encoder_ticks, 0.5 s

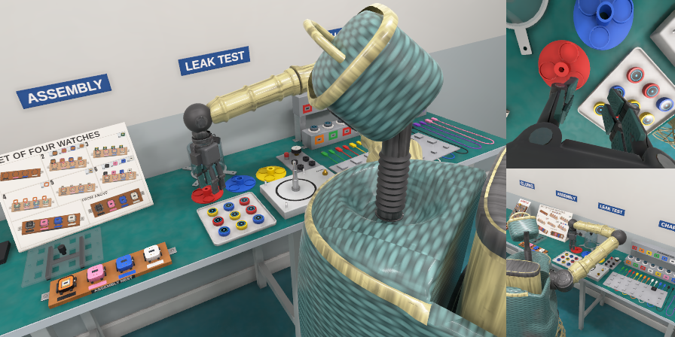R joints 120 45 67 111 109 83 -27, 682 -169 860, -1 -1 -100, -100 5 1, 53. Torso joints 417. Base. Camera -106 482 1459, 59 -64 -49, -77 -63 -11
3411,2558,2810,3309,3291,2987,1745,53,417,0,0,2048

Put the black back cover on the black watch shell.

3413,2562,2809,3312,3291,2987,1750,53,417,0,0,1902
